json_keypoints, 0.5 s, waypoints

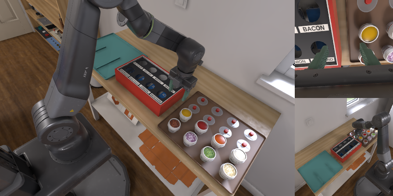R 530 -155 134, -1 0 -100, 1 -100 0, 68. Base. Camera 57 -389 689, 48 42 -77, 72 -69 7
{"arm": {"points": [530.7, -155.8, 254.3, 529.9, -111.5, 134.4, 530.4, -199.5, 134.2]}, "base": [0.0, 0.0, 0.000]}

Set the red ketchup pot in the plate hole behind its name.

{"arm": {"points": [530.6, -157.2, 254.1, 529.8, -112.8, 134.3, 530.3, -200.8, 134.0]}, "base": [-0.8, -130.0, -0.002]}
